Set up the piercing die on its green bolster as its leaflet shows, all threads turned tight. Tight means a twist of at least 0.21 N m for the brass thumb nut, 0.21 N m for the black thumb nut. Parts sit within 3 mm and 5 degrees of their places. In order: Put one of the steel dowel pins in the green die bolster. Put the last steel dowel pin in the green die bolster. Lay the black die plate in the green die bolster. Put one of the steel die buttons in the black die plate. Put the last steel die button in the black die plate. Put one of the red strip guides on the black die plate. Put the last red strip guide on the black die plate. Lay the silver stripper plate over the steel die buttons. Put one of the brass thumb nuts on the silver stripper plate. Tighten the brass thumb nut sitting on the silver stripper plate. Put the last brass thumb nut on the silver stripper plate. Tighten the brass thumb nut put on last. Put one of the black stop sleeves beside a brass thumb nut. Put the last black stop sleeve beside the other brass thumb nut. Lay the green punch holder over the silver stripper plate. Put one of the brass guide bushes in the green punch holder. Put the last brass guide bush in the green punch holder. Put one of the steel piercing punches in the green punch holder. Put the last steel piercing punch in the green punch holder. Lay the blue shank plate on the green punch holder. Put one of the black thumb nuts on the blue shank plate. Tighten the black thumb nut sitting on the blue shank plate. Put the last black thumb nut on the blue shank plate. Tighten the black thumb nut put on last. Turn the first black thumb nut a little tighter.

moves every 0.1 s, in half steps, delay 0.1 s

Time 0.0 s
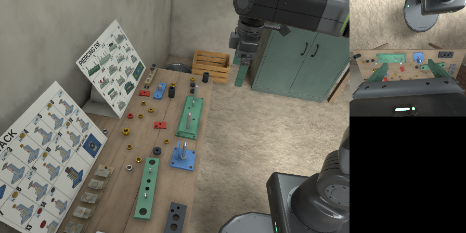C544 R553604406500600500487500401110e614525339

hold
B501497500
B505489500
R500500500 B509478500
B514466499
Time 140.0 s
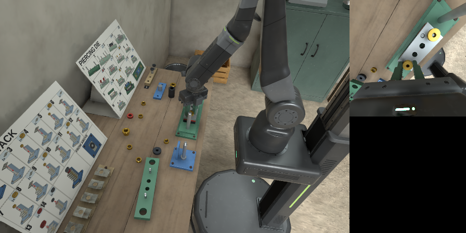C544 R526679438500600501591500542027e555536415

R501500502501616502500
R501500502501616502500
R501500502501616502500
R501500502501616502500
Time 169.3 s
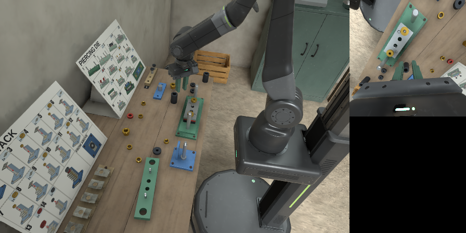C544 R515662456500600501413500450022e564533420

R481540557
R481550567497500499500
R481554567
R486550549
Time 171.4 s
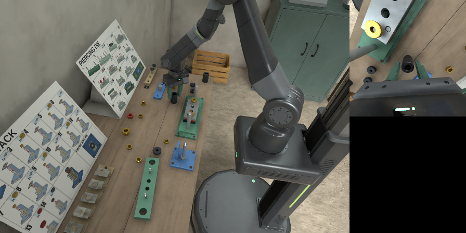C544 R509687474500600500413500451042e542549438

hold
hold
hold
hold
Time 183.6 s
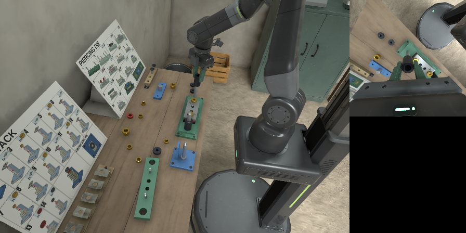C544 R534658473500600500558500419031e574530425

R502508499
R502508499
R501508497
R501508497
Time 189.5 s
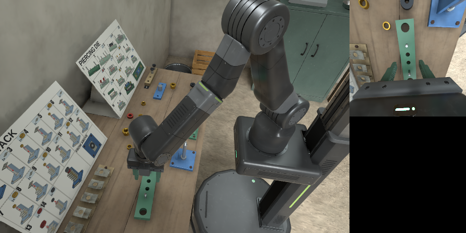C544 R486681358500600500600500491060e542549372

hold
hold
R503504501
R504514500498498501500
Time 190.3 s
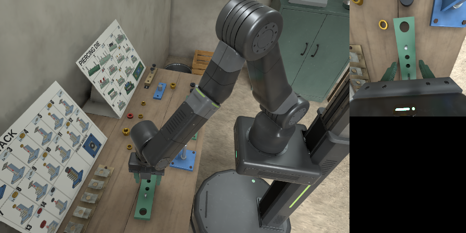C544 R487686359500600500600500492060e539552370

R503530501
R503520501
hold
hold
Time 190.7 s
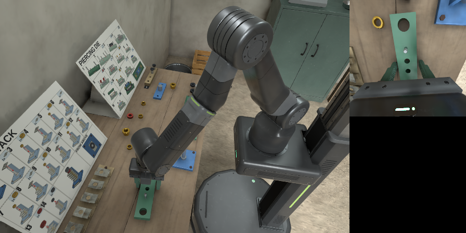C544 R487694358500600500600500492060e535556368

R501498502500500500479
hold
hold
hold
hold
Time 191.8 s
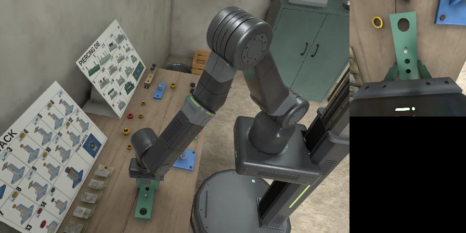C544 R487693359501600500600499492050e536556368

R528412556498504501500
R534416573
R537424581500502500500
R538430582500504500500
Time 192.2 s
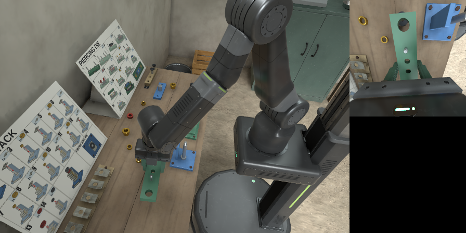C544 R491680367500600499600500491050e546544378

R540442586
R542456589503504501500
R544466595502504499500
R545468597500504500500
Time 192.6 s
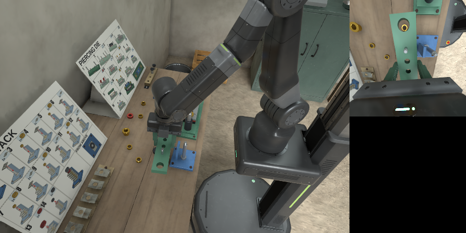C544 R500668388500600500599500488050e557536390

R546468599500504500500
R548468598500504500500
R548470598500506500500
R546470599
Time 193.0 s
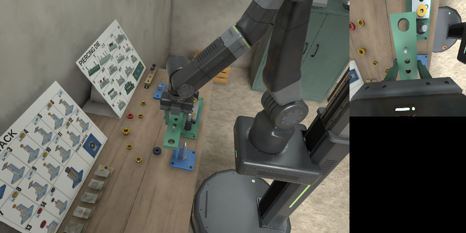C544 R510662409500600499599500485050e567531401

R546470599503504501500
R546468599503504501500
R548468598502504499500
R544474595502504499500
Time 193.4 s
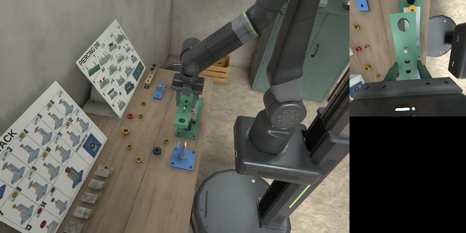C544 R520658430500600500598500482050e576528408

R538496582500504500500
R530522566
R517532539502502499500
R507528515
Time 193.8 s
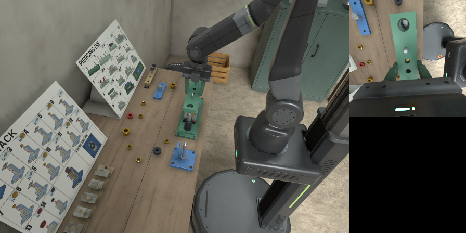C544 R528658448500600499598500480050e576528414

R501514502
hold
hold
hold
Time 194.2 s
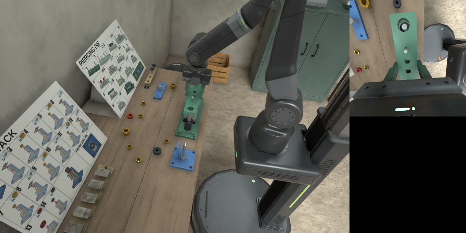C544 R529664450500600500598500479050e572530416

hold
R502492499
hold
R502494496
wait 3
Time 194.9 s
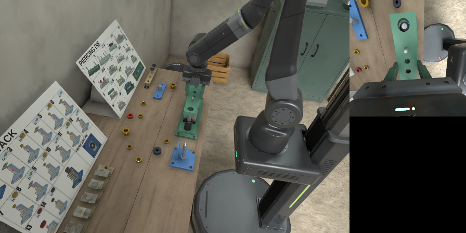C544 R529664449500600500598500479050e571530416

hold
R502494499
R502496499
R502500499
R502502499
R502504499
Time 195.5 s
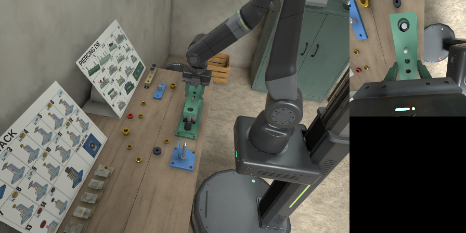C544 R529665449500600500598500479050e570530417

R502502499
R502502499
R502502499
R503502498
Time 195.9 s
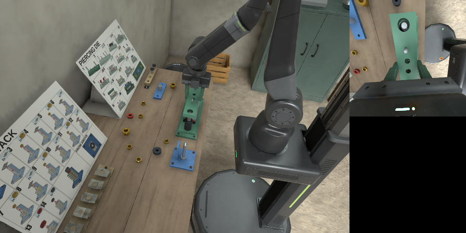C544 R529667450500600500598500479050e568531418

R503502498
R502502499
R502502499
R502502499
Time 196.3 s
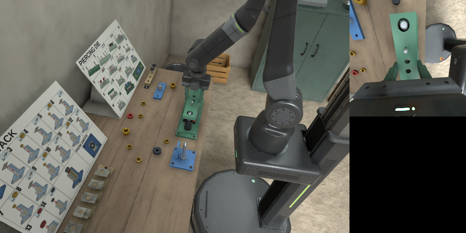C544 R529670449500600500598500479050e565532418

R503504498
R502504499
R502502499
R502500499
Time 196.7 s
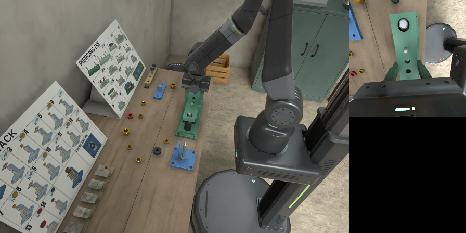C544 R529673449500600500598500479050e563533419

R502502499
R502502499
R502500499
hold
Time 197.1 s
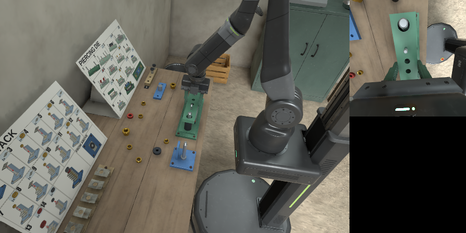C544 R529675450500600500598500479050e560534420

hold
R502500499500500500510
R502500499500500500507
hold
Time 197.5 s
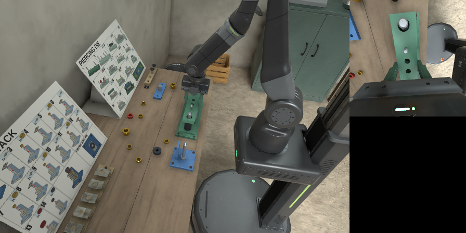C544 R529675449500600500598500479050e560534420

hold
hold
hold
R502494499
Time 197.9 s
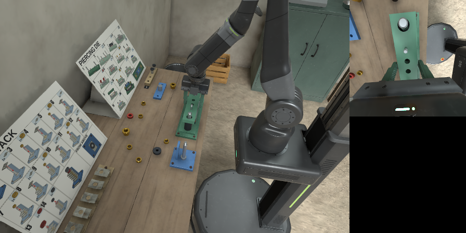C544 R529675449500600500598500479057e560534421

R500480500
R500462500
R500438500
R498424508
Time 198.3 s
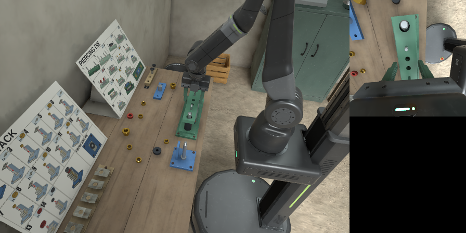C544 R529670450500600500598500479057e564533419

R489432531
R479458556500500500485
R470494576
R466522585
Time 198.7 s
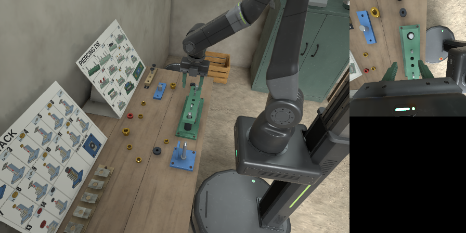C544 R525658458500600500598500479056e573530418

R464534589
R464538589
R466544588
R466550585
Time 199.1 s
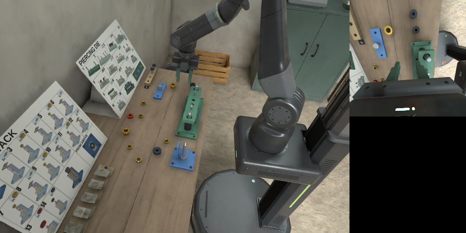C544 R517665477500600500598500479042e560536430

R467554582
R469554579
R472554572
R478550559
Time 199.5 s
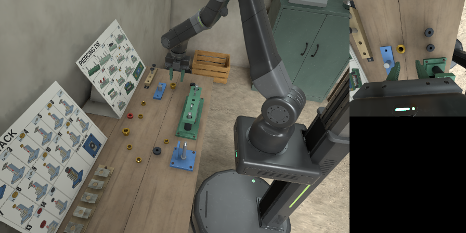C544 R511676493500600500598500479042e548547445

R486542535
R496532512
R500516500
hold
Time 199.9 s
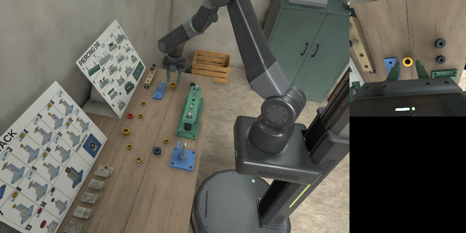C544 R508685502500600500598500479042e542556453

hold
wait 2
R501496497
hold
hold
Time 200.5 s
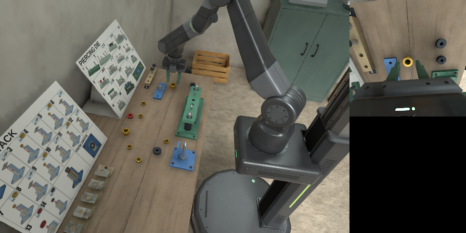C544 R508686502500600500598500479042e542556453

hold
R502502499
R502508499
R502514499
R501516497
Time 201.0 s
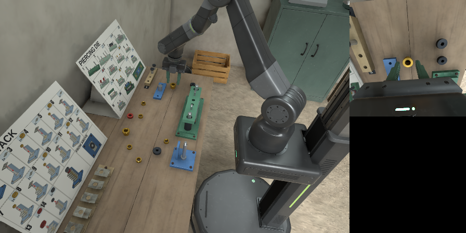C544 R508687502500600500598500479042e542557453

R501514497
R502510499
hold
hold
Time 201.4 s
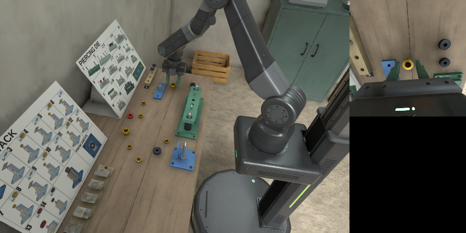C544 R508690502500600500598500479042e540559455

R501498497500500500479
hold
hold
hold
hold
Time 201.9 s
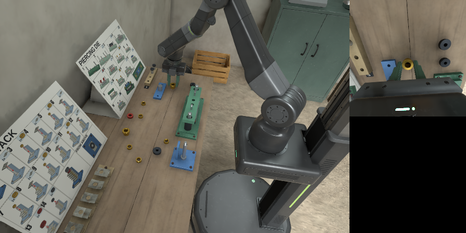C544 R507690502500600500598500479031e540559455

R502494499
R502484496
R511460488
R521438477
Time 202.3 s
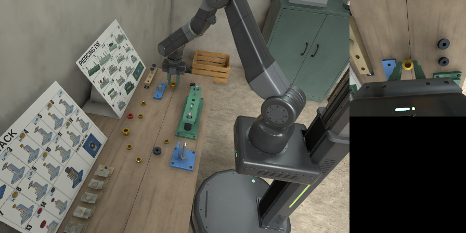C544 R508688502500600500598500479031e541558454

R533424463
R541420453
R543418449
R543420449
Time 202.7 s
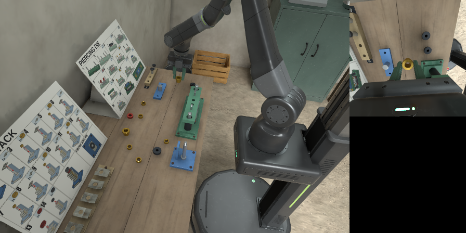C544 R515672494500600500598500479031e551546445

R544420451
R546422449
R548436446
R548458446
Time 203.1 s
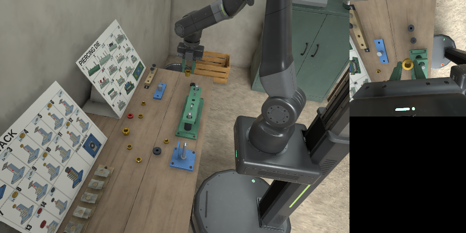C544 R524656483500600500598500479031e566535432

R545494448
R539526457
R523540473
R510534489
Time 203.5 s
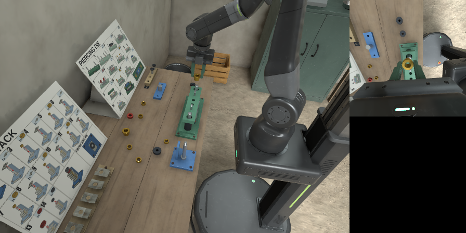C544 R533656473500600500598500479031e574530424

R502520496
hold
hold
hold
R500500500
